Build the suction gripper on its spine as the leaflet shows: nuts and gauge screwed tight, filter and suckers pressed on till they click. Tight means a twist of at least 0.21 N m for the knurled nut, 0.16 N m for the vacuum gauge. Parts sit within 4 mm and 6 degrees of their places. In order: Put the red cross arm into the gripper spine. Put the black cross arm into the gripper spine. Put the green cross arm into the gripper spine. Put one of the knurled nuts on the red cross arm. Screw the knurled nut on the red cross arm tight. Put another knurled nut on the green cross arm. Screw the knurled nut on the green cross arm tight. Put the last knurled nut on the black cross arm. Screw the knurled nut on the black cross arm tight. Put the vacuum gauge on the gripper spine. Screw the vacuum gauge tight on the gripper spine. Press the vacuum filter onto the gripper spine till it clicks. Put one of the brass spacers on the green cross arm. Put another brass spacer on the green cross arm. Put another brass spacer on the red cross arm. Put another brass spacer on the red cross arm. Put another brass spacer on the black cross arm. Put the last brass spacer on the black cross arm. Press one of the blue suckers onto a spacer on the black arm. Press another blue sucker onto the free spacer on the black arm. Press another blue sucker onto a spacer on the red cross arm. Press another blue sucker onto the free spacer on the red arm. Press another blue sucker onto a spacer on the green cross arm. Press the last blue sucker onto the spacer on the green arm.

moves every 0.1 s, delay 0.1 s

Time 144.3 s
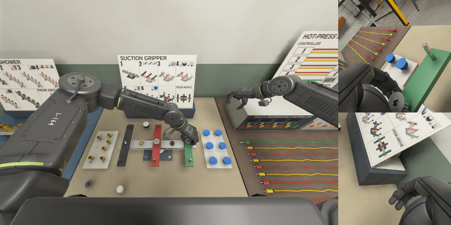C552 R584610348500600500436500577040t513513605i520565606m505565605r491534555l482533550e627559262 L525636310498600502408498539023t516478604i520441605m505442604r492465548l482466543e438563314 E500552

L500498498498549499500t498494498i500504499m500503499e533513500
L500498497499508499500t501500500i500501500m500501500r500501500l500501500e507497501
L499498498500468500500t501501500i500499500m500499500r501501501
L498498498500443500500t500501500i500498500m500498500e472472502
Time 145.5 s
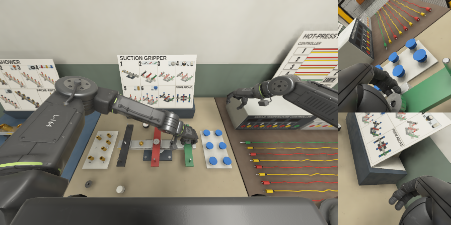C552 R584610348500600499436500577040t513513605i520565606m505565605r491534555l482533550e627560262 L525636309498600499403498477030t515481604i520439605m505438605r492466552l482466546e433565313 E500552

L500498501502452498500t500497500m500501500r500500501
L500499500502477499500t501492498i499503499m500504499r500500498l500500499
L499500500501512501500t501486496i499506498m500507498l500500498
L499500499501540501500t502486496r500500497e487472506
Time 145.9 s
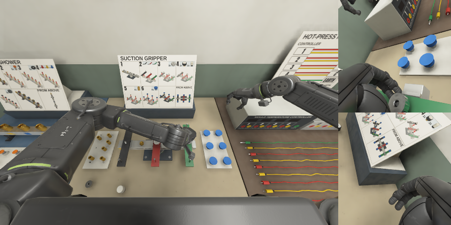C552 R584611348500600500436500577040t513513605i520565606m505565605r491534555l482533550e627560262 L525636310501600500432500427027t512480604i520441605m505440605r492466555l482467549e436580310 E500552

L499500499500559501500t502485496i499507499m500506499l501500498
L499500499499566500500r500500498l501500498
L499499500499560500500r500500498
L499498502500551499500t502487497m500507498r500500498l500500498e519455508
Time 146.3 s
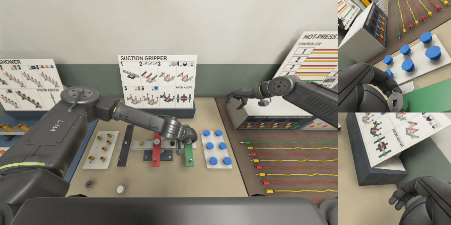C552 R584611348500600500436500577040t513513605i520565606m505565605r491534555l482533550e627560262 L526637309498600500404498473023t512477604i520442605m505441604r492466552l483467547e434568313 E500552

L500498502501543499500r500500498e510497502
L500499501500547499500
L499499500499556499500t499487496r500500498l500499498
L499499499498565499500t498488497m500504499
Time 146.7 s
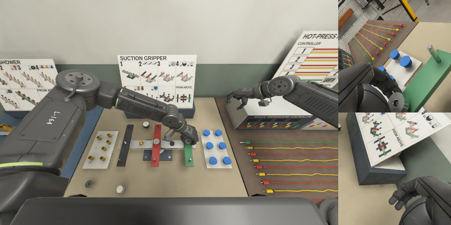C552 R584610348500600500436500577040t513513605i520565606m505565605r491534555l482533550e627560262 L525636310498600502404498528023t515478604i520442605m505442604r492466550l482467545e437560315 E500552

L500499499498568499500t497490498i499506499e541525499
L500498498498539499500t499496499i500503499m500503499l500500501
L500498498499495499500t501500500i500501500m500501500r500500501e499494501
L499499498500457500500t501501500i500499500m500499500
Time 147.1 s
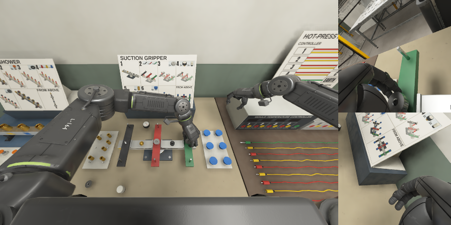C552 R584610348500600499436500577040t513513605i520565606m505565605r491534555l482533550e627560262 L525636310500600501444499583023t514477604i520441605m505441605r492466548l482466543e446570314 E500552

L499499499501439500500t500501500i500498500m500498500l500501500e472467502
L499499499500439499500t501501500i500498500m500497500
L499498498499446498500e495457503
Re499502502 L499498496499454498500i499499500m500499500e492483500
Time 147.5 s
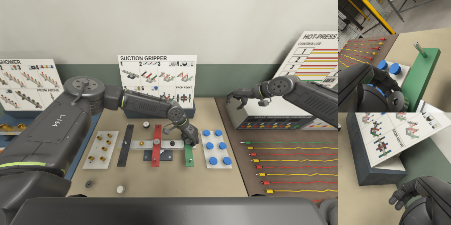C552 R584611348500600500436500577040t513513605i520565606m505565605r491534555l482533550e627560262 L526637310498600502409497540028t514479604i520439605m505439605r492466549l482467544e439561314 E500552

L499499495499455498500t500501500m500501500e481523495
L500499497500447499500t499502500m500501500r500500502l501500501
L499499501501437498500t498498500i500505500m501504500r500500506l500500506
L500498503502431498500t498499500i501501500m501500500l500500506
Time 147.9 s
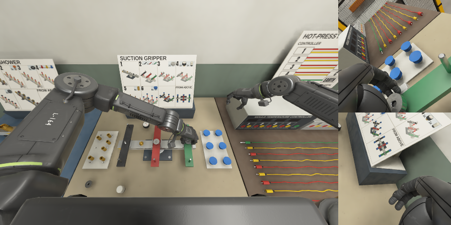C552 R584611348499600499436500577040t513513605i520565606m505565605r491534555l482533550e626560262 L525637309498600499401498488030t515481604i519438605m505439605r492466550l482467544e434563313 E500552

L500497503502439498500t499494499i500502499m500502499r500500503l500500503e514547490
L500498501502460499500t500489498i500504499m499505499r500499498l500499499
L500499500502491500500t501485496i499507498m499507498r500500497l501500498
L499500499501525500500l501500498
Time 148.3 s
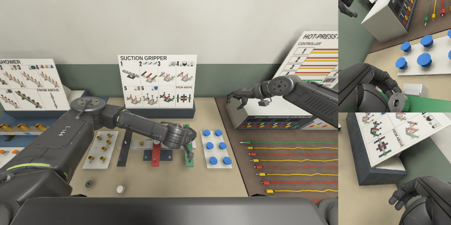C552 R584610348500600500436500577040t513513605i520565606m505565605r491534555l482533550e627560262 L526636310500600499431500428026t512479604i520441605m505441604r492466554l482467549e436580310 E500552

L499500499500550501500t503483496i499507499m500506499r500500498l501500498e485463508
L498500499499564501500r500500498
L499499499499564500500r500500498l500500498
L499499500499556499500t502487496r500500498l500500498
